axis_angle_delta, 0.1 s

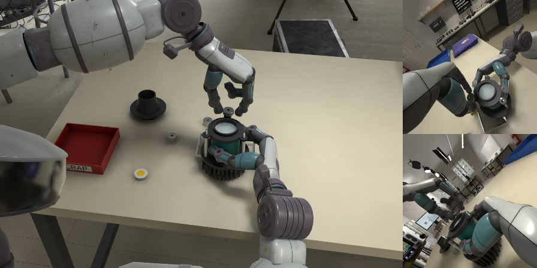R 695 -242 69, 57 80 -20, 82 -58 2, 58, tips 27 18 153, 31 95 154, 6 96 154. L 744 -244 135, 0 0 -100, 7 100 0, 14, tips 21 -33 153, 23 -81 155, 9 -54 93. Base. Camera -39 -235 746, 75 5 -66, 7 -100 0

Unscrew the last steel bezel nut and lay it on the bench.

right position: 0.2 0.0 -1.0; rotation: 0.20 0.97 0.10 1.4; gripper: 4.3; thumb: -0.2 4.2 -1.1; index: -0.2 -2.6 -0.6; middle: 0.0 -1.4 -0.3
left position: 0.2 0.1 -0.1; rotation: 0.07 -0.03 1.00 1.4; gripper: 1.1; thumb: 0.0 -0.1 0.0; index: 0.0 0.4 0.1; middle: 0.0 0.0 0.0
base: 0.0 0.0 0.0
